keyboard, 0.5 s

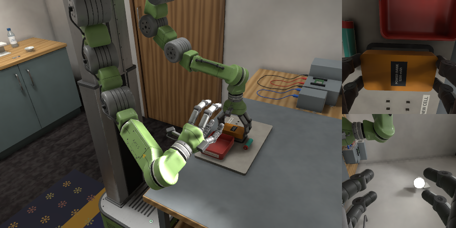R 106 454 713, 66 -24 71, -16 -97 -18, 69, tips 18 -43 147, 18 42 147, -18 42 147, -18 -42 147. L 233 699 976, 1 100 -1, -84 2 54, 95, tips 18 55 147, 18 -56 147, -18 -56 147, -18 55 147. Base. Camera 750, -3 53 85, 100 6 0

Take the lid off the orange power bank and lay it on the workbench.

L> a19 r114 s73 k24 q7 j18 x15
